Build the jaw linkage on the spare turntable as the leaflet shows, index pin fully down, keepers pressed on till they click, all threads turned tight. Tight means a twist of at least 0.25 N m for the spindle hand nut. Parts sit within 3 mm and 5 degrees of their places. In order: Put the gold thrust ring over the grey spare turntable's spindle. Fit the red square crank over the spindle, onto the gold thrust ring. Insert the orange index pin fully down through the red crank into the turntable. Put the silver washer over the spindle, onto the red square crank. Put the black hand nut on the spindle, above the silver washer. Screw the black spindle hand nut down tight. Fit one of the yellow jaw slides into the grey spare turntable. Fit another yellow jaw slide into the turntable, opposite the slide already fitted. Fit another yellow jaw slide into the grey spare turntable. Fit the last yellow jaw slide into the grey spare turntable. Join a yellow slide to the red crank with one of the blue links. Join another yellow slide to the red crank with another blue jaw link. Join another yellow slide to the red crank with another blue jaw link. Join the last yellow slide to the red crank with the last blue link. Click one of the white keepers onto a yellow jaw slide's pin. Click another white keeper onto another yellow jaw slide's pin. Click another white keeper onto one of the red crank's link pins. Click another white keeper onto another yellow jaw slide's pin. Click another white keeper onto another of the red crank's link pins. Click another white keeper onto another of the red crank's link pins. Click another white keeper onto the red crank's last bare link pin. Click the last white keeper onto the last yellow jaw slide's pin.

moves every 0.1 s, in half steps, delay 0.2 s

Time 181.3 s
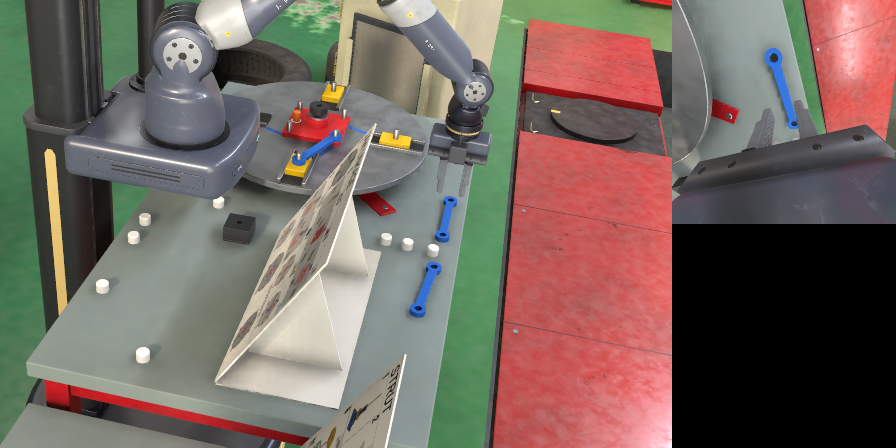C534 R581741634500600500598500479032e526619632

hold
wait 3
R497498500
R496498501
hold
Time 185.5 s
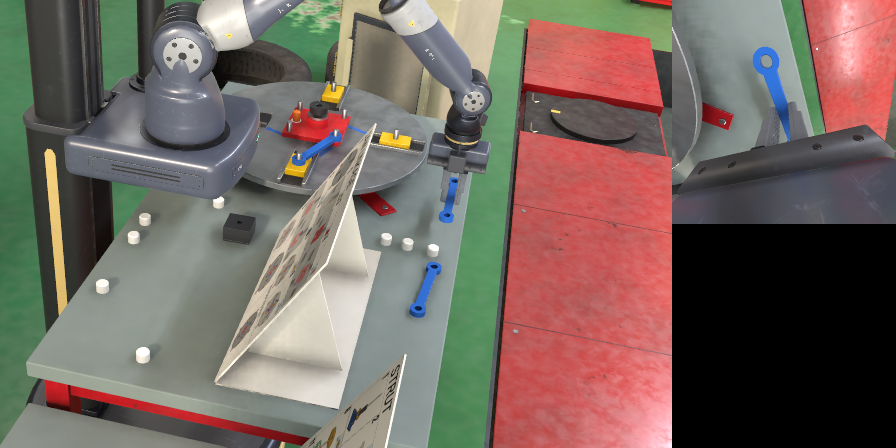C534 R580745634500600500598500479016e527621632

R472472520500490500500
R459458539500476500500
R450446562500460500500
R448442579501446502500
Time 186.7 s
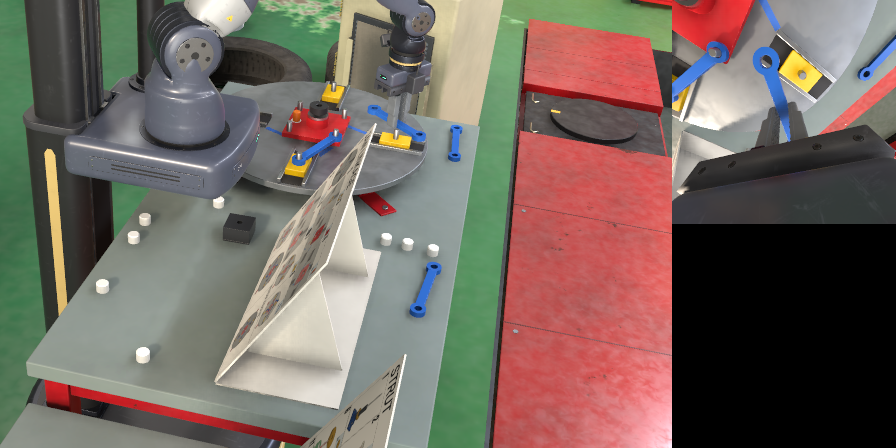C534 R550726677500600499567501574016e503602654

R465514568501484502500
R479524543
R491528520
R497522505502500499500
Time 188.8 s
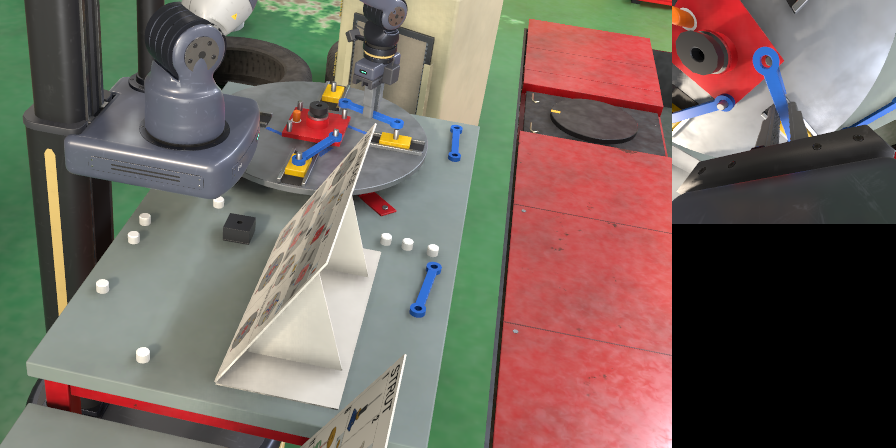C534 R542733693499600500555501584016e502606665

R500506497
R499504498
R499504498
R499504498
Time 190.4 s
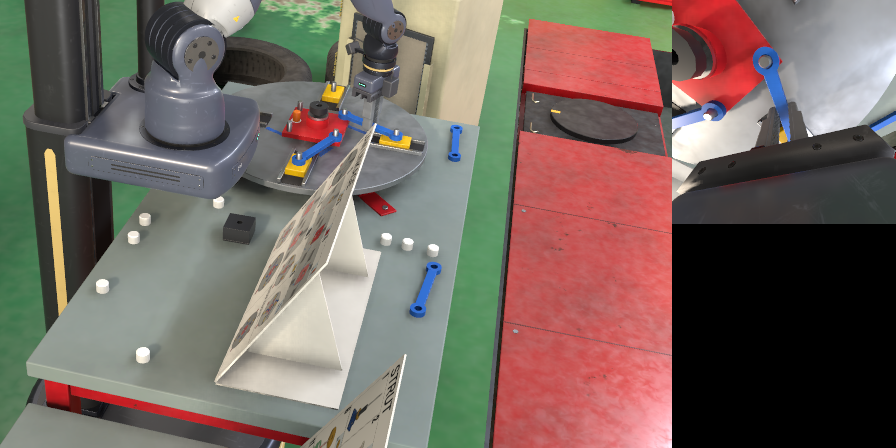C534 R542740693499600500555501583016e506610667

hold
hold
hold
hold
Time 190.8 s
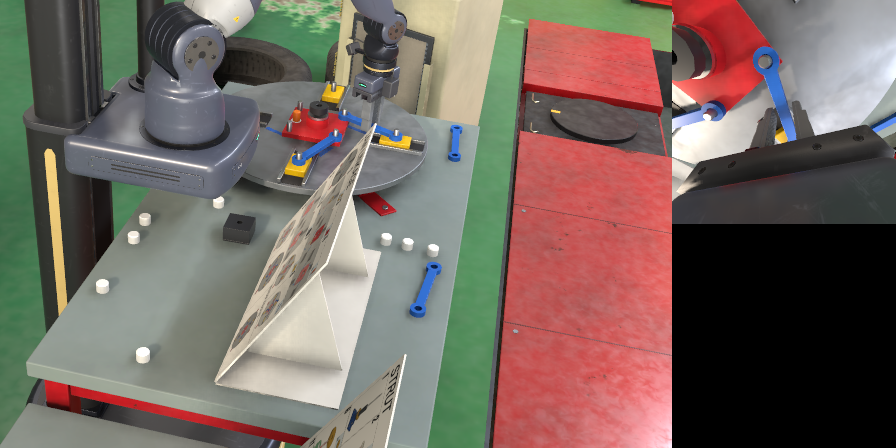C534 R542740693498600499555502583026e506611667

hold
R499488498
R499474498502500499507
R505460503502502499500
R516454510500508500500
R546468522501524502500
R578486532501544502500
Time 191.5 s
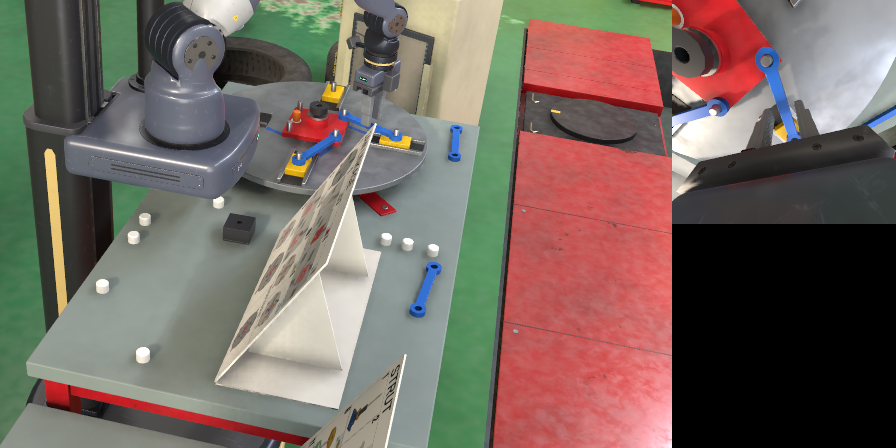C534 R543734693499600499556501583033e504607665

R597504539500562500500
R598512546500572500500
R596516553502578499500
R591518554500578497500
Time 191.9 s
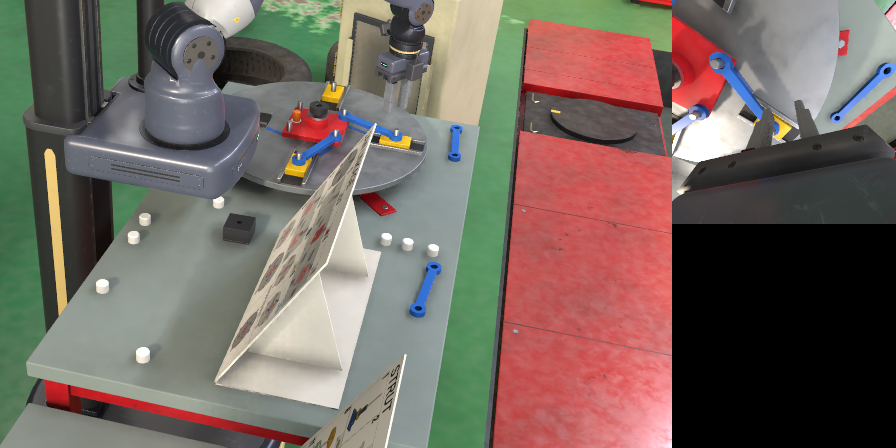C534 R560732701498600500582501557033e512617668

R594522542500572497500
R593526527502562499500
R577522515502544499500
R559518509502528499500
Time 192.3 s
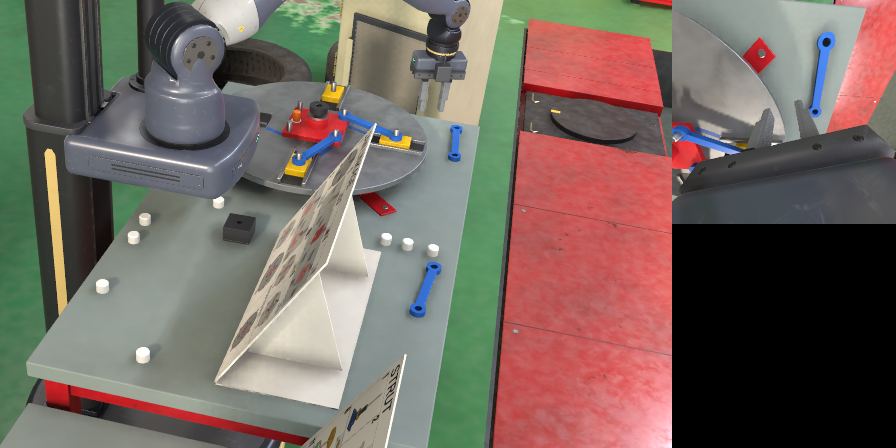C534 R581737711499600500600501506033e523635673

R537512504500514497500
R518508500
R506504501
R502500499
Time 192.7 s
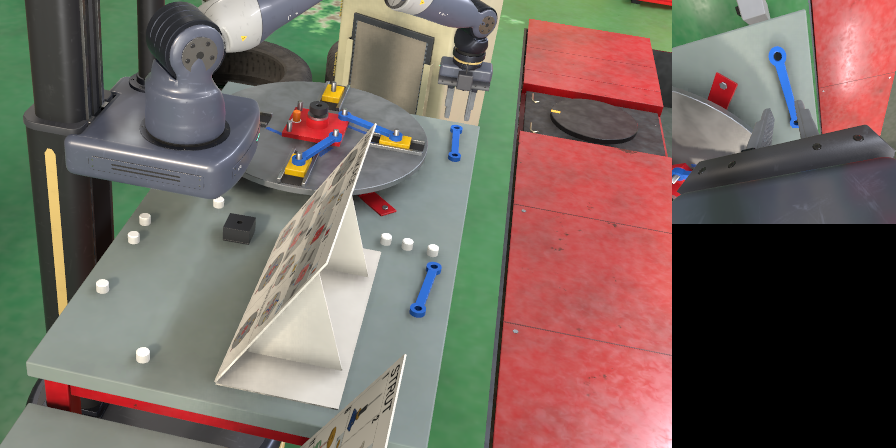C534 R592740713500600500599500486033e527646674

R499498498
hold
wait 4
R499508498
R499522498
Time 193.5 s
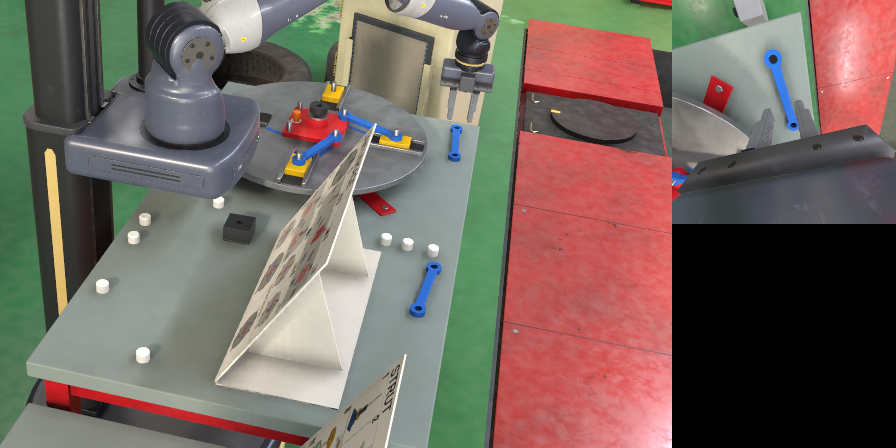C534 R593741713501600501599500487033e527647674

R499542496498500501500
R499554496
R499552496
R499538498
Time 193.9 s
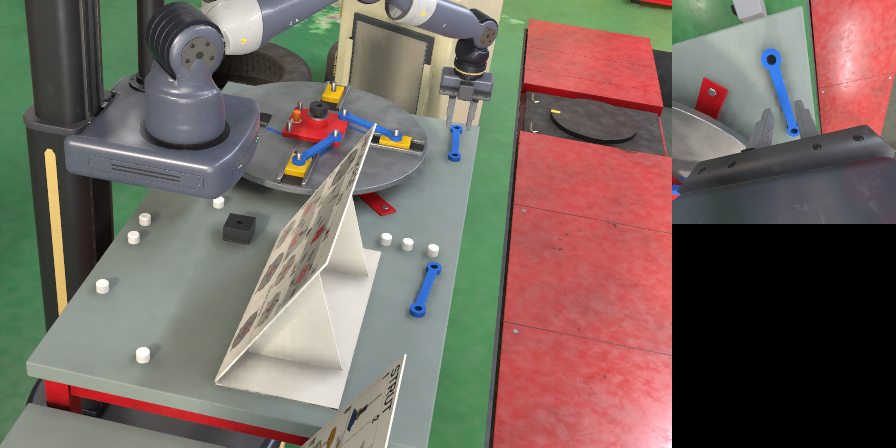C534 R593750713500600500599500487033e529653674

R497524500
R496516498
hold
R499500498
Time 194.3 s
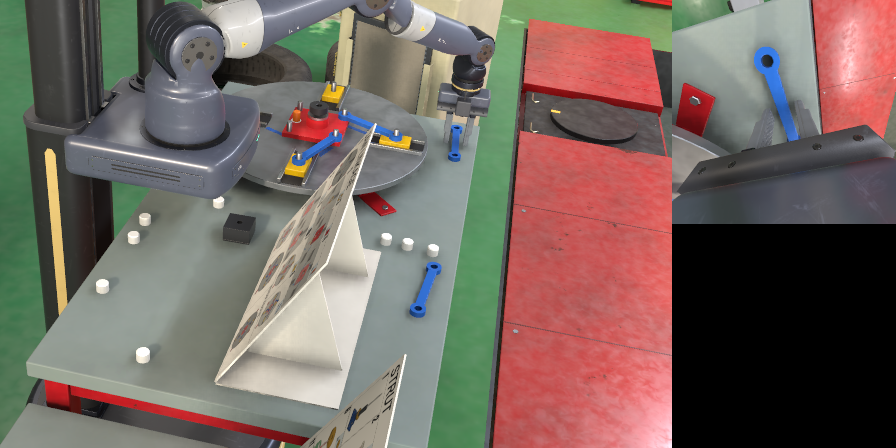C534 R593756713500600500599500487033e529658675

R499498498500500500468
hold
hold
hold
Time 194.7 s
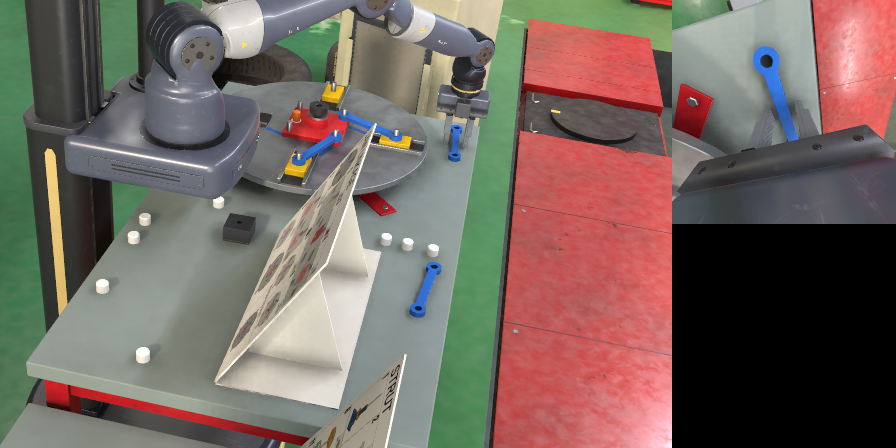C534 R593756713500600500599500487024e530658675

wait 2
R497496500
R497484500
R499468498
R499452498
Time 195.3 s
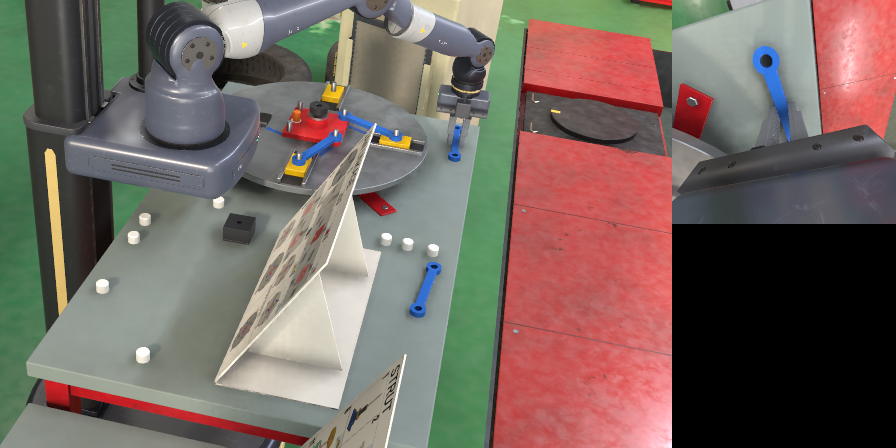C534 R593756713500600500599500487016e529657675

R499448498
R500458500
R499474498
R499486498
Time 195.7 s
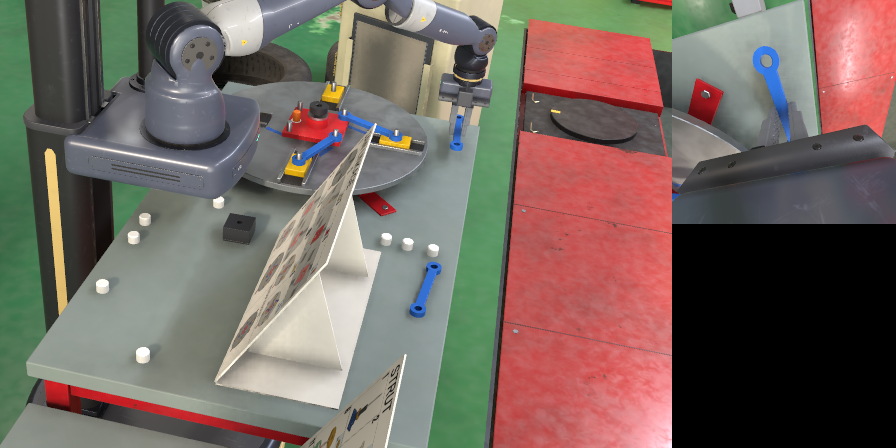C534 R593747713500600500599500487016e528651674

hold
hold
R494484499
R487470500500502500500
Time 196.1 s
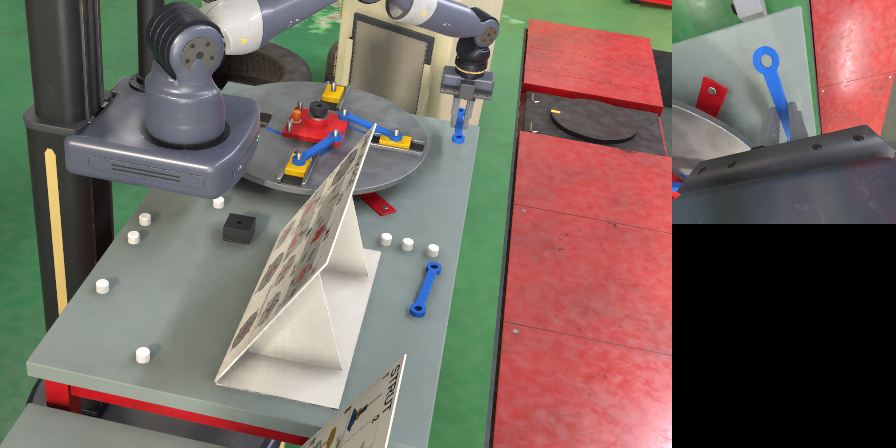C534 R594745713500600500599500487016e528650674

R466452502500506500500
R441440504501508502500
R417438506501512502500
R401446506500516500500
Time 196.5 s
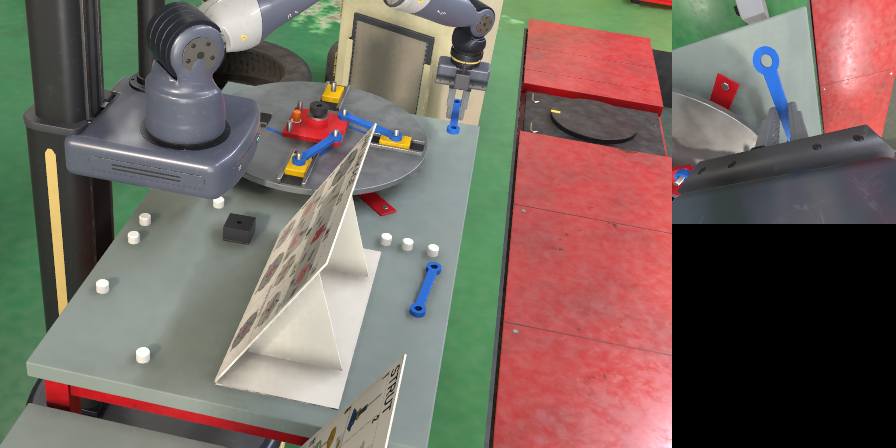C534 R587737714500600500599501483016e524638674

R390456508500518500500
R385466509501520502500
R385478509500520503500
R380486508500522503500
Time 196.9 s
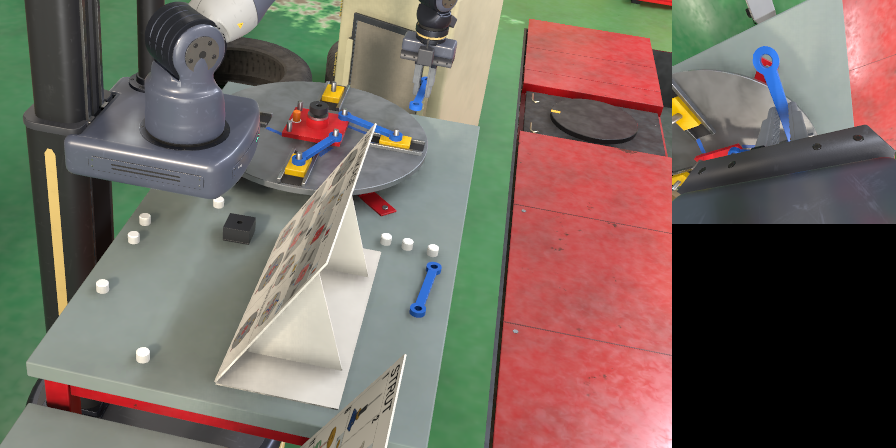C534 R561727716500600501595501468016e511619674

R381494507501522502500
R381498507501520502500
R383502506501518502500
R384502504501516502500
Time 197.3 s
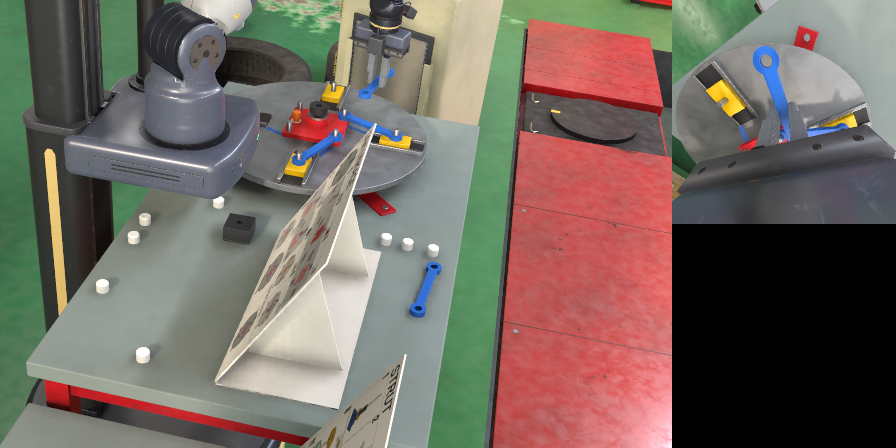C534 R539726717499600501590501456016e497608674

R397504504500514500500
R417506503498510501500
R444514507
R468518508501502502500
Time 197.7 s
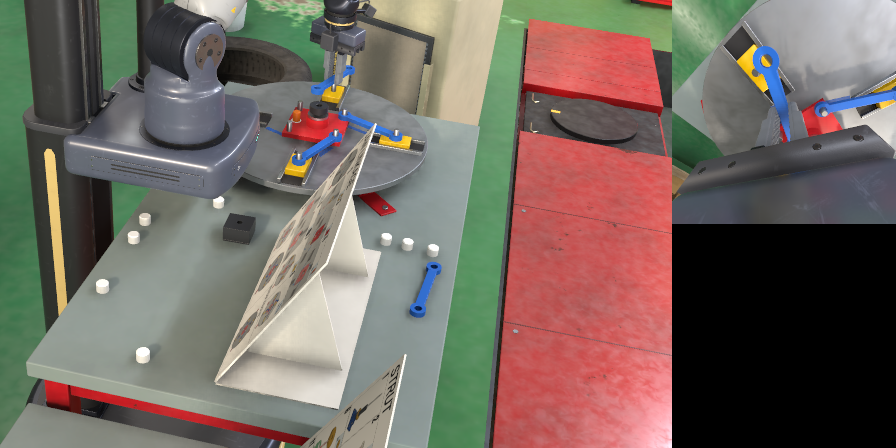C534 R517728719500600501585501447016e487603676

R487516506
R496512501
R499506498
hold
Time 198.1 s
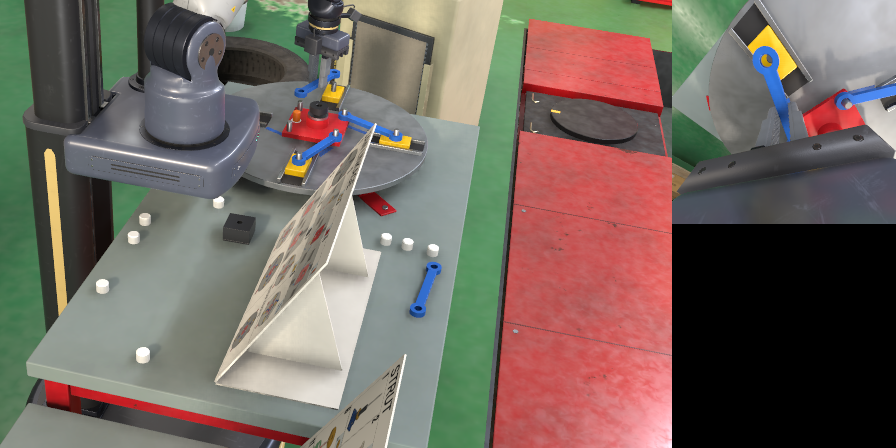C534 R513732720499600502584502446016e486605679

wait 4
R500500497
R502504499
R502506499
R502506499
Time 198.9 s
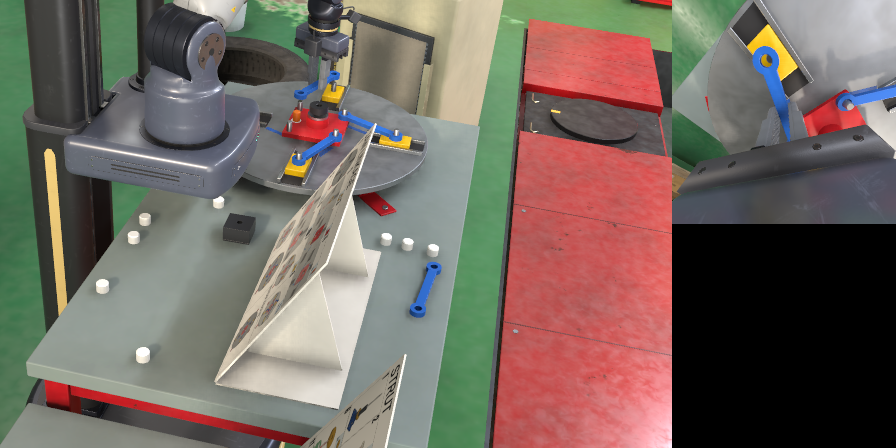C534 R513733720499600502584502446016e487605679

R500504497
R500504497
R499504498
R499506498
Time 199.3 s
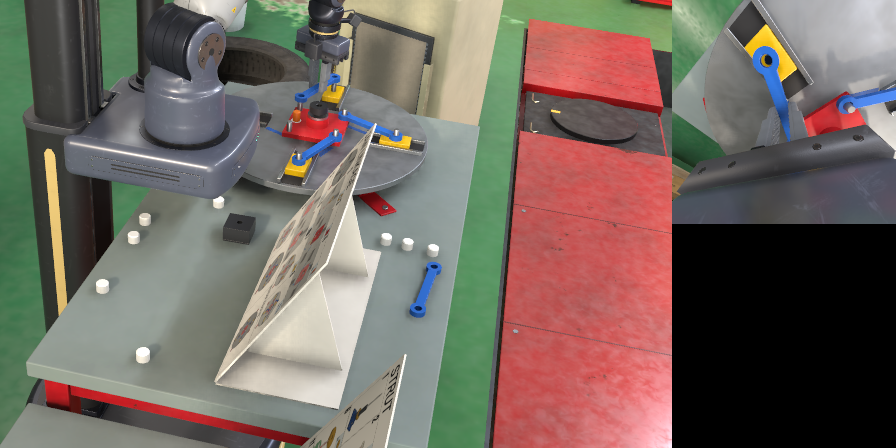C534 R513734720499600502584502446016e487606680

R499506498
R499508498
R499510498
R499508498
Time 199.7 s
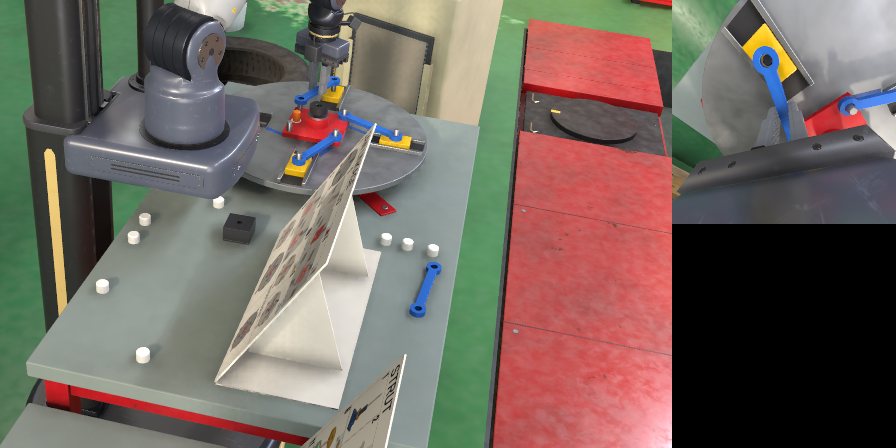C534 R513736720499600502584502446016e488607681

R499508498
R499510498
R499508498
R499506498
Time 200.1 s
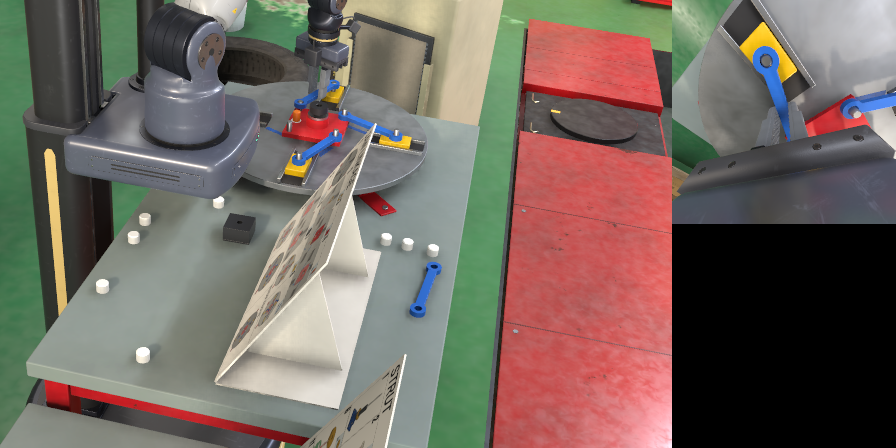C534 R513738720499600502584502446016e489609682

R499504498
hold
R499500498500500500510
hold
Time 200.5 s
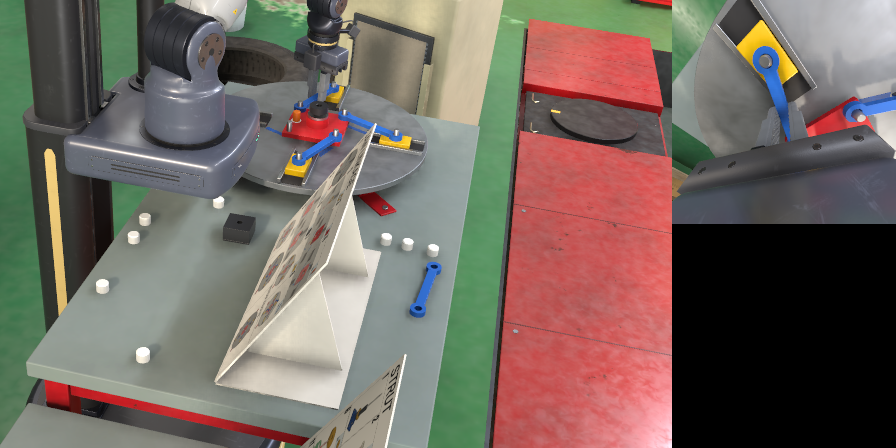C534 R513740720499600502584502446016e489610683

hold
hold
hold
hold
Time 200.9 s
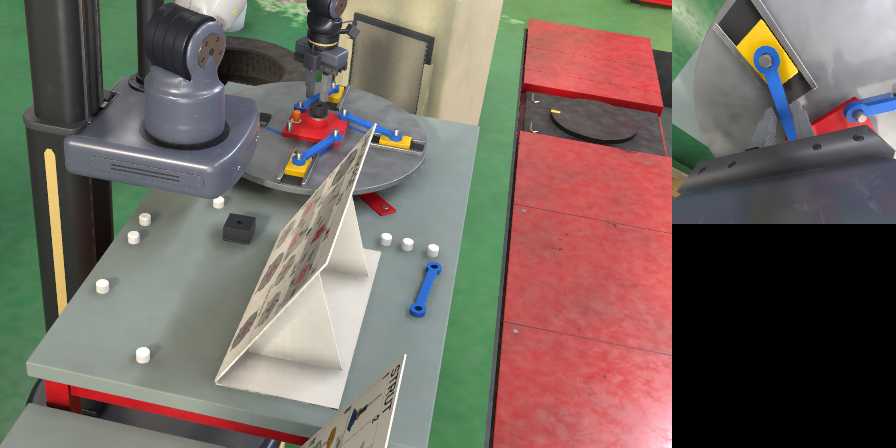C534 R513740720499600502584502446026e489610683

R500488497
R500476497500500500507
R503464495
R510460484
R527462460500498500500
R543468436
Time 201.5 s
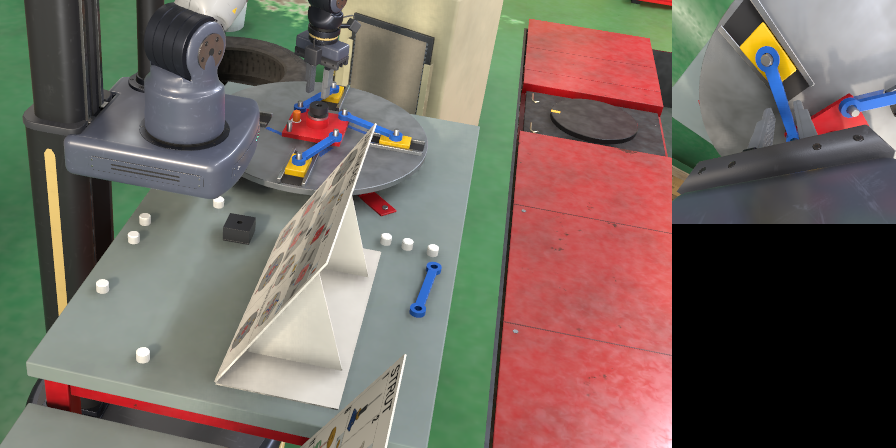C534 R514735720499600502584502446033e488606679

R555476416500496500500
R562480402499494498500
R564484395499492498500
R563488394499490498500
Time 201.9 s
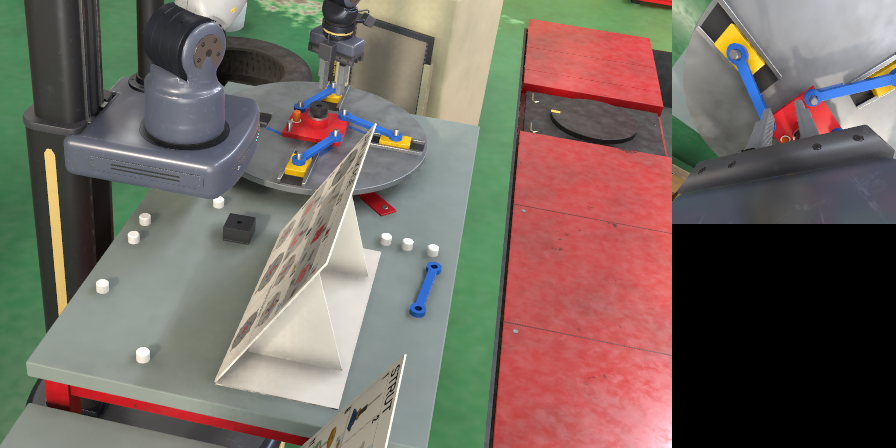C534 R525728702499600502586502448033e492600667

R562492392499490498500
R560496391499490498500
R559500389499490498500
R555504390499490498500
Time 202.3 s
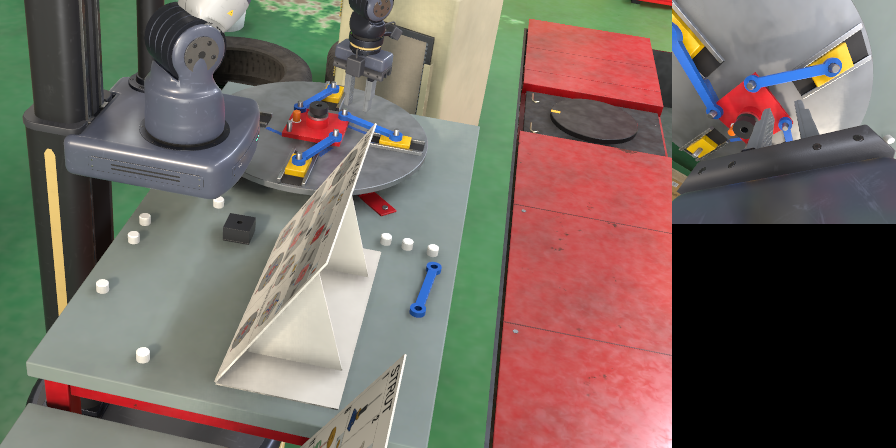C534 R537726682499600502589501454033e498598655

R552508390499490498500
R551510386499490498500
R548512388497490500500
R544514386496490498500
